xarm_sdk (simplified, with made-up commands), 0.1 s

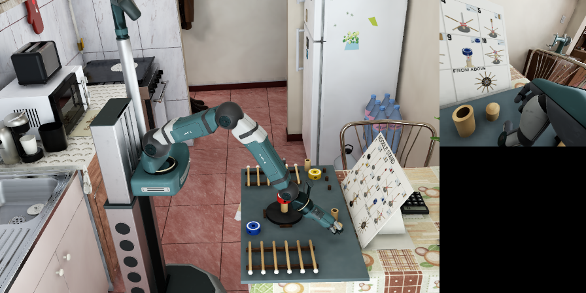R 727 -128 49, 37 34 -87, 68 -73 0, 28, tips 16 17 106, 16 77 107, 6 44 74. Base. Camera 531 -1474 1192, -13 86 -50, 99 11 -8
arm.set_servo_cartesian([726.6, -127.7, 48.6, 179.8, -29.9, 43.0])
arm.set_gripper_position(245)
arm.move_thumb(15.8, 17.4, 106.5)
arm.move_index(16.3, 76.5, 107.5)
arm.move_middle(6.3, 43.7, 74.5)
base.move(0.0, 0.0, 0.0)

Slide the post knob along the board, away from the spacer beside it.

arm.set_servo_cartesian([733.5, -119.5, 41.7, 179.6, -30.9, 43.1])
arm.set_gripper_position(248)
arm.move_thumb(15.7, 17.2, 106.4)
arm.move_index(16.2, 76.6, 107.2)
arm.move_middle(6.3, 43.7, 74.6)
